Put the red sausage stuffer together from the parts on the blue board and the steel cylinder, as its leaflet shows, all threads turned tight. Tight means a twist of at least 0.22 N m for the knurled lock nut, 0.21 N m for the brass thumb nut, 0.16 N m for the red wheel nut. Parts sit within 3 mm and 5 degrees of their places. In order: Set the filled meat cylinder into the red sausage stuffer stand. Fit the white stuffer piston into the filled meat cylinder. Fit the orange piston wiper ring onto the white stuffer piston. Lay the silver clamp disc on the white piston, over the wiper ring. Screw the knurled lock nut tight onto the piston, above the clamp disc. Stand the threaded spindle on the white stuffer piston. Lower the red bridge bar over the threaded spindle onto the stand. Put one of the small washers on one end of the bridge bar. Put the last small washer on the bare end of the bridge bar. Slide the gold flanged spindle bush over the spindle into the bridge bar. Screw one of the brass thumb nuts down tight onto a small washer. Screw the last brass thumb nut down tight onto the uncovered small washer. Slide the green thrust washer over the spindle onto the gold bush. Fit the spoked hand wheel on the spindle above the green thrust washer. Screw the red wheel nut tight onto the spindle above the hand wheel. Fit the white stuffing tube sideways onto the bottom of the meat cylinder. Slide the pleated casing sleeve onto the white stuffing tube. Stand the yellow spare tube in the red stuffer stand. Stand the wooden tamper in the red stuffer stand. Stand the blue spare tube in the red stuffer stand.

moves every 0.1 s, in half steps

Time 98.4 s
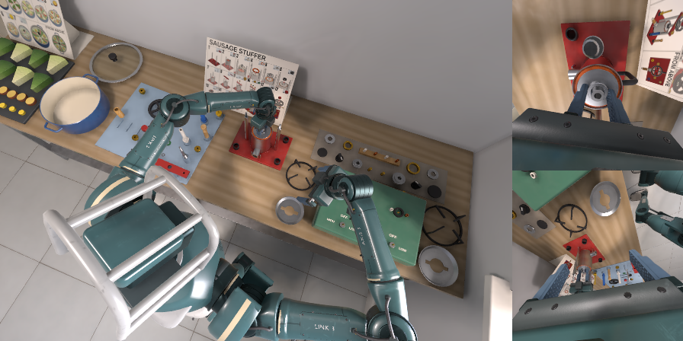C570 R546692309473591532439510421110e570648218 L510735385500600501560499580035e440667362

hold
L500500500500500500511
hold
hold
hold
L500492500
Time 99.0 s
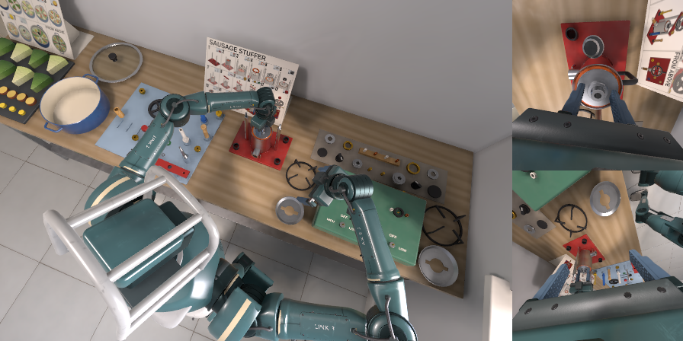C570 R546692309473591532439510421110e570648218 L510735385500600501560499580046e440667362

L499478499
L500458500
L500440500
L500426500
L497418500
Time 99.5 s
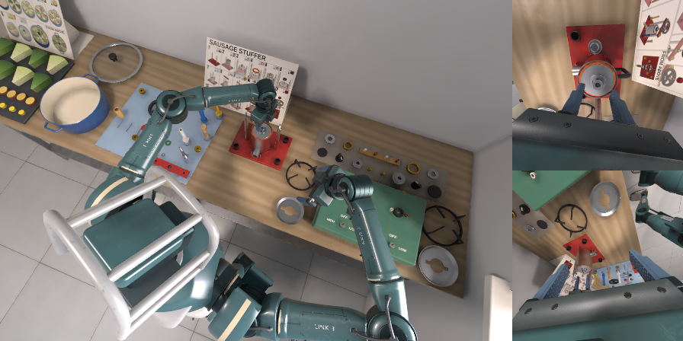C570 R546692309473591532439510421110e570648218 L510723385500600501560499580046e439661361

L500418500
L500426500
L500448500
L500474500
hold
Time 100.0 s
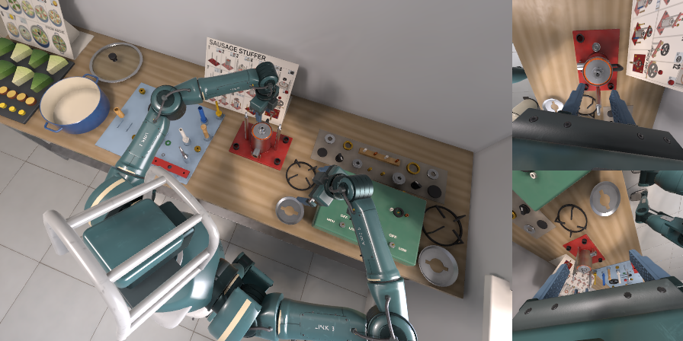C570 R546692309473591532439510421110e570648218 L510707385500600501560499580046e439654360

hold
hold
hold
L500502500
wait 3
L476480498500498500500
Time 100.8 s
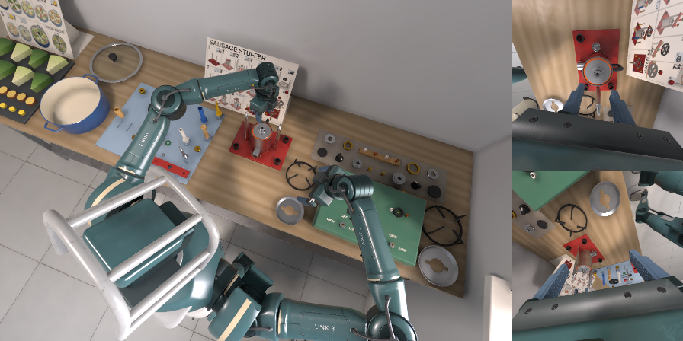C570 R546692309473591532439510421110e570648218 L510707385500600501560499580046e439654360

L451466498
L419476500500496500500e412472524
L401504498499494501504
L393522498497492500500
L393530498499494499500
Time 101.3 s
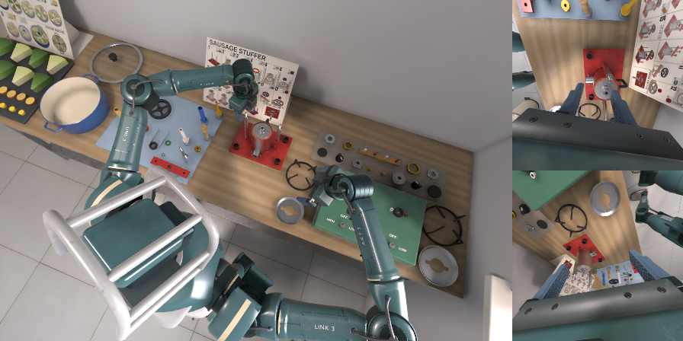C570 R546692309472591532439510421110e570648218 L489705384500600500557500582050e417650366

L393534498500494500500
L395534498499494501500
L397536497499494501500
L395538498499494501500e398518487
L395536498499494501500
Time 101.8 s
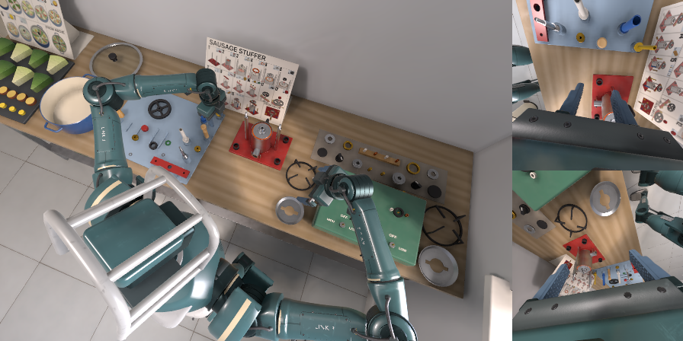C570 R546692309472591532439509421110e570648218 L461714383500600500552500585050e388655366

L395534498500494500500
L397536497500492500500
L398536498499492501500
L395536498500494503500
L395536498500494503500
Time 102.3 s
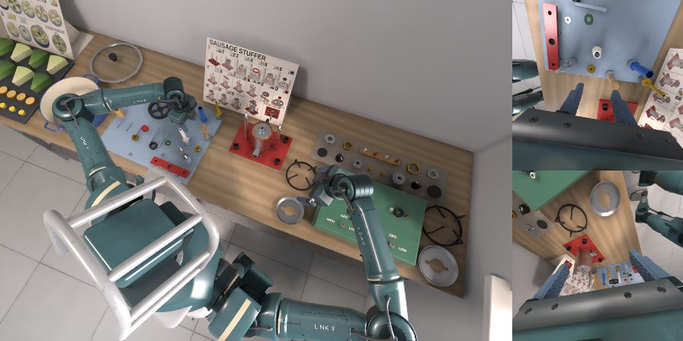C570 R546692309472591532439510421110e570648218 L433724383500600500547500588050e363664357

L395536498500494500500
L395538498500494500500
L397538497499494501500
L400540497499494501500
L400544497500494500500
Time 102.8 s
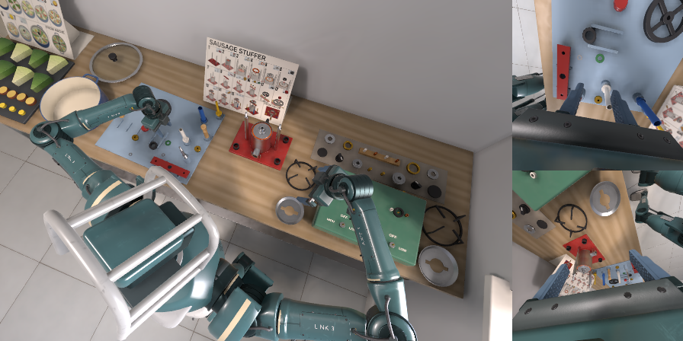C570 R546692309472591532439510421110e570648218 L406734382500600500542500591050e344676340

L402550497500494500500e457540430
L410560498500494500500
L425570500500496500500
L446576499
L472570499500498503500
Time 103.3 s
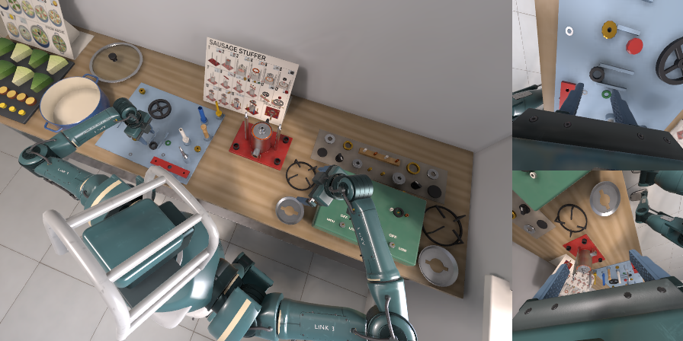C570 R546692309473591532439510421110e570648218 L384751381501600500538500592050e336683326

L489544500
hold
hold
hold
hold
hold
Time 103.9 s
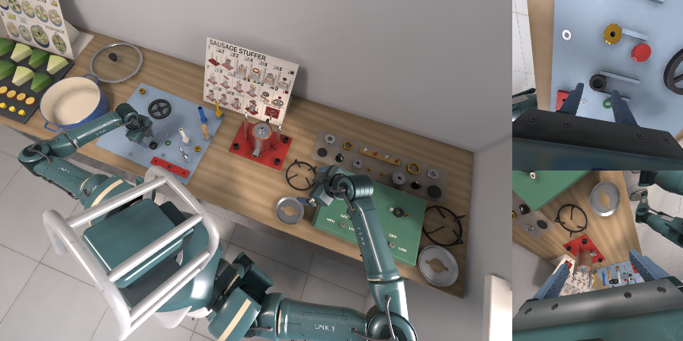C570 R546692309473591532439510421110e570648218 L383756381500600500538500593050e336682326

hold
L501498501
hold
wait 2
L501518499501500499500
L503536497e505484514
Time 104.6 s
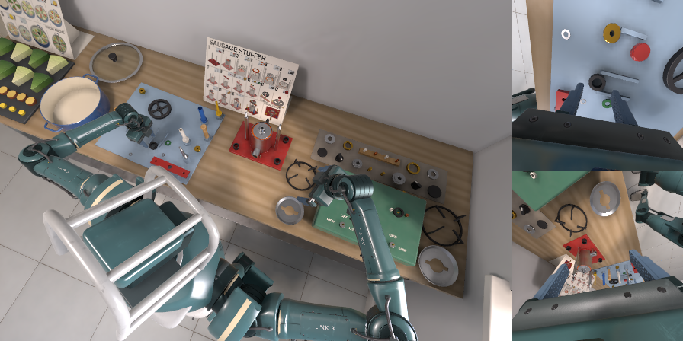C570 R546692309473591532439510421110e570648218 L383756381500600500538500593050e336682327

L500546497e507478519
L501542499e510482521
L500534500
L500526500
hold
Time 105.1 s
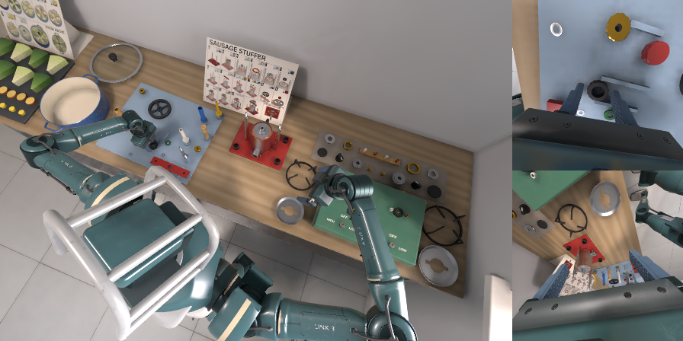C570 R546692310473591532439510421110e570648218 L383767381500600500538500593050e338678332

L500504500
hold
L500500500500500500460
L500500500500500500460
L500500500500500500460
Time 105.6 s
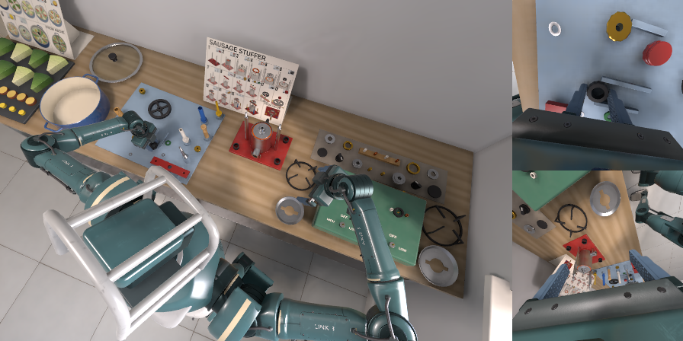C570 R546692309473591532439510421110e570648218 L383768381500600500538500593038e338678332

L500500500500500500461
hold
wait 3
L500476500
L501448499
L508420500500496500500
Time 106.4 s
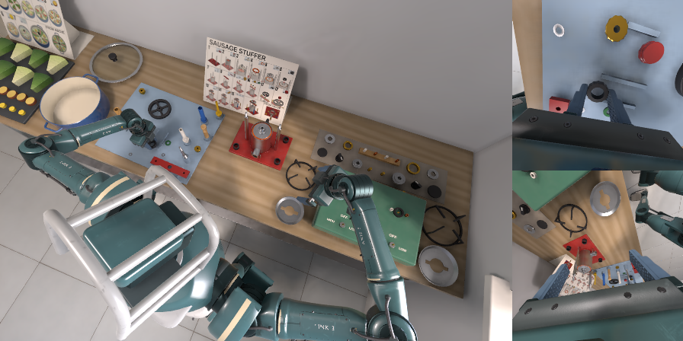C570 R546692310473591532439509421110e570648218 L383764381500600500538499593037e337678329

L518404499500488500500
L540402501500474500500
L561412503499460499500
L581424503497448500500
L592436503499440501500
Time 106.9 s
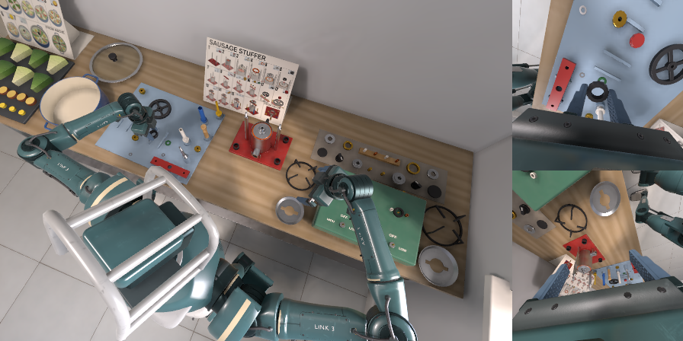C570 R546692309473591532439510421110e570648218 L393741381501600501515499599037e339677333

L599446502500436500500
L605454502501434499500
L606460503500432500500
L605464505500430500500e571470568
L606464503499428499500e578464564
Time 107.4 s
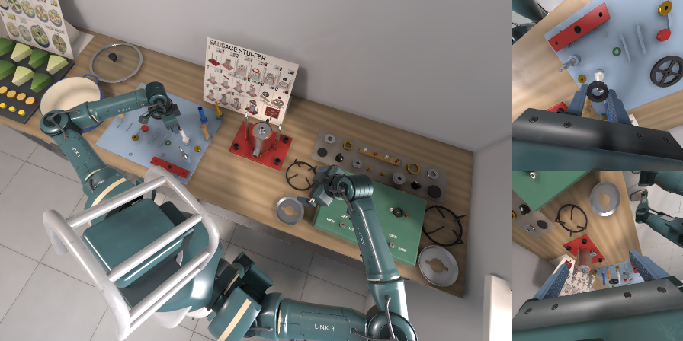C570 R546692310473591532439510421110e570648218 L423727382500600500451500587037e355671351

L605464502501430499500e582464557
L607464502501430499500e588464551
L605464502501430499500
L605464502499430499500
L605464502499430499500
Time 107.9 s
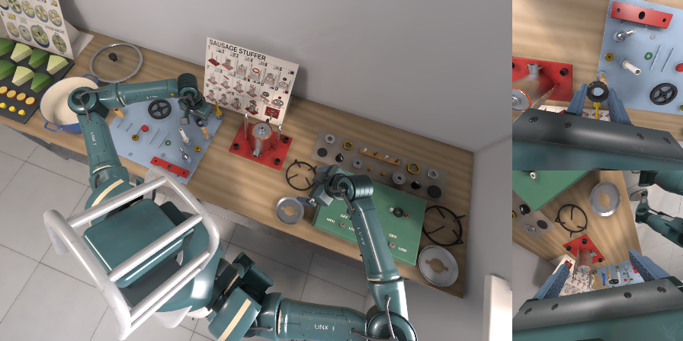C570 R546692309473591532439510421110e570648218 L451717383500600500409500540037e378661364

L606466503500430500500
L606466503501430499500
L605464502501432499500
L605464502501432499500
L605470502500430500500
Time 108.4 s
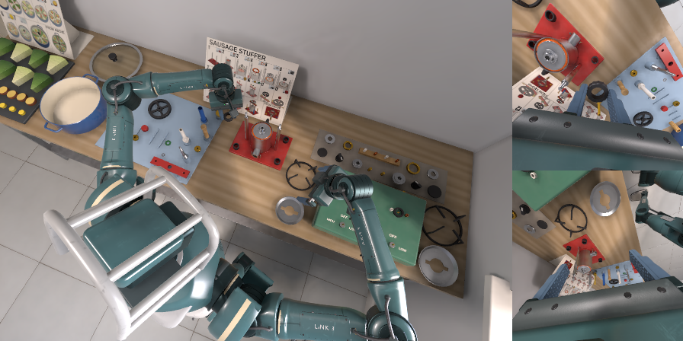C570 R546692309473591532439510421110e570648218 L479708384500600500402500478037e406655368

L606480503500430500500
L605498502500432500500
L599520502501434499500
L583554503501446499500
L559582504501460499500
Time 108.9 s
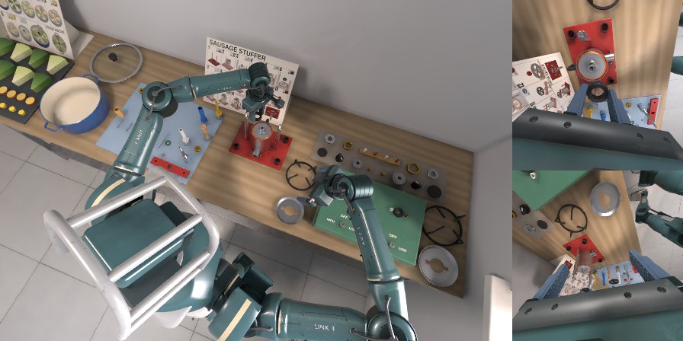C570 R546692309473591532439510421110e570648218 L506710384499600500432499427037e434656362

L531592503501478499500e537538495
L511582503501490499500
L501548501
L499518501500500500500
hold
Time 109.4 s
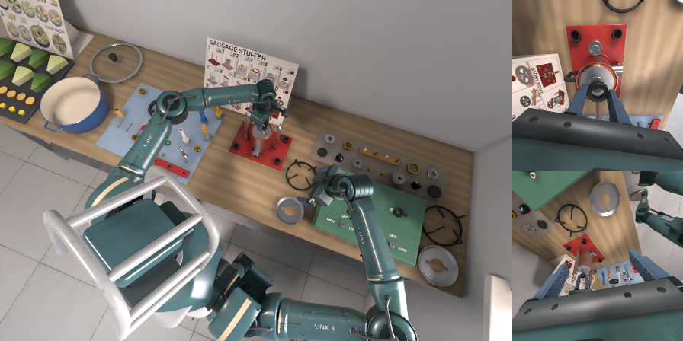C570 R546692310473591532439510421110e570648218 L510726384500600500440500420037e439663362

hold
L497506503
L496510504
L496514504
L499514501
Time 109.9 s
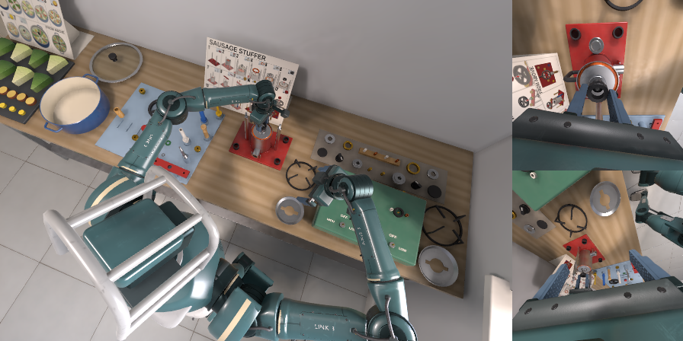C570 R546692309473591532439510421110e570648218 L509728385500600500440500420037e439664362

L501512499
L503508497
L503504497
L503504497
L500506500
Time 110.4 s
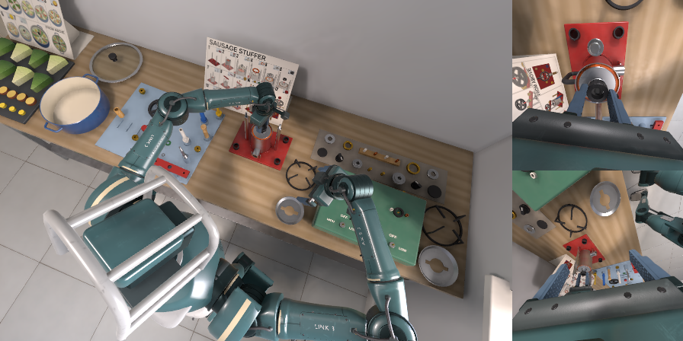C570 R546692309473591532439510421110e570648218 L510730385500600500440500420037e439665362

L499506501499500499500
L499504501
hold
hold
hold
L500504500
